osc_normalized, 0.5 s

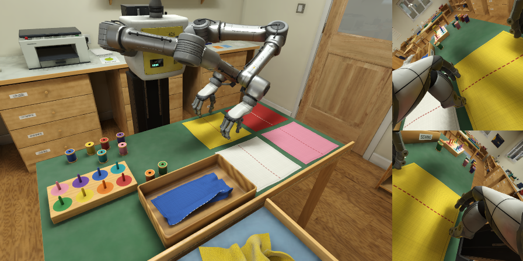R 331 124 804, -1 0 -100, -1 -100 0, 55, tips 13 15 134, 25 86 135, 6 86 135, -11 87 132. L 542 122 802, 0 0 -100, 1 100 0, 55, tips 13 -15 134, 25 -86 135, 7 -87 135, -11 -87 131. Base. Camera 1156 -494 1360, -69 47 -55, 55 84 4

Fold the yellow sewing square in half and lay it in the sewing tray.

[-0.003, 0.003, -0.012, -0.002, -0.010, -0.005, -0.06, 0.000, 0.000, 0.000, 0.000, 0.000, 0.000, 0.000, 0.000, 0.000, 0.000, 0.000, 0.000, -0.003, 0.001, -0.006, 0.000, 0.000, 0.000, -0.07, 0.000, 0.000, 0.000, 0.000, 0.000, 0.000, 0.000, 0.000, 0.000, 0.000, 0.000, 0.000, 0.000, 0.000, 0.000]
